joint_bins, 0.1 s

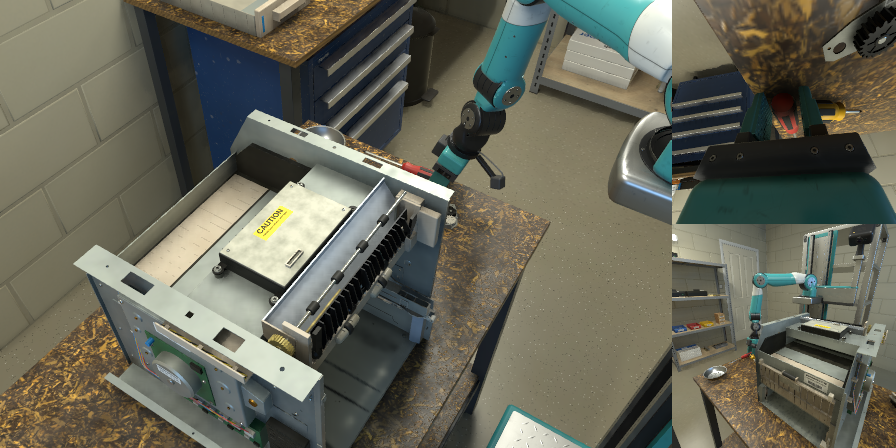R joints 32 84 94 -14 -11 144, 635 -280 19, 31 8 -95, -6 100 7, 36. Torso joints 904. Camera 278 664 941, 38 -57 -73, -83 -55 0

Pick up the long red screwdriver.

128 128 128 128 128 128 0 128
